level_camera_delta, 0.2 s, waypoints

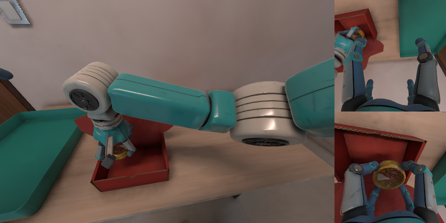R -150 297 207, -12 98 13, -87 -17 46, 64, tips 0 -42 123, 38 0 123, 0 36 123, -38 0 123. L -324 88 138, 0 89 46, -71 32 -63, 126, tips 0 73 123, 73 0 123, 0 -73 123, -73 0 123. Base. Head -23 38. Camera 1199, 0 61 79, 100 0 0

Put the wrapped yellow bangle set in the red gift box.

R502531503501500500485t500509498i485502497m501486497r515502496 L500500500 B500500500
